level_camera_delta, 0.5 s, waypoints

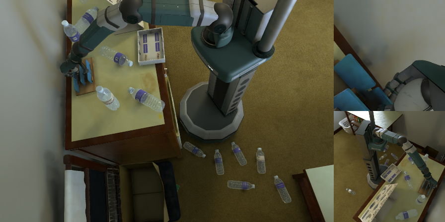R -641 989 619, -15 98 14, -97 -11 -24, 14, tips 15 33 125, 21 63 126, 4 61 126. Base. Camera 2001, -11 93 35, 99 12 0

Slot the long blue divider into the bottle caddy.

R500500500500500500486t500508500i500488500m500490500 B500500500
